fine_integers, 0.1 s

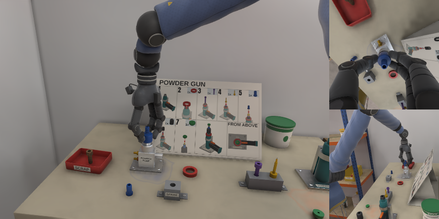R 613 -518 125, 1 0 -100, -19 -98 0, 25, tips 0 -26 176, 15 20 177, -15 22 178. Base. Camera 261 76 468, 41 -84 -35, -90 -44 3
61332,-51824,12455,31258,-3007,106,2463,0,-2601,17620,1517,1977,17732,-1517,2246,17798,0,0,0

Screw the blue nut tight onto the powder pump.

61323,-51784,12475,29985,-9308,77,933,0,-201,16620,1517,277,17132,-1517,246,17098,2,1,3
